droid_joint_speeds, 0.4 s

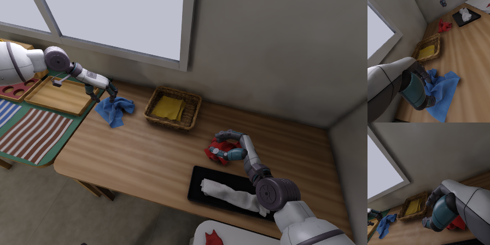R joints 100 77 -89 118 103 -12 44, 674 -216 200, 2 86 -52, 100 -3 0, 37, tips 21 29 153, 30 87 154, 6 87 154. L joints 103 73 -87 103 100 -46 -30, 691 369 94, 0 0 -100, -62 78 0, 42, tips 21 -27 153, 30 -90 154, 6 -89 154. Torso joints 410. Base. Camera 315 -219 777, 54 22 -81, 46 -88 7

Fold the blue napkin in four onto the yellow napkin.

[0.00, 0.00, 0.00, 0.00, 0.00, 0.00, 0.00, 0.68, 0.000, 0.000, 0.000, 0.000, 0.000, 0.000, 0.000, 0.000, 0.000, -0.02, 0.00, 0.00, -0.02, 0.01, 0.01, -0.03, 0.64, 0.000, 0.000, 0.000, 0.000, 0.000, 0.000, 0.000, 0.000, 0.000, 0.000, 0.000, 0.000, 0.000]
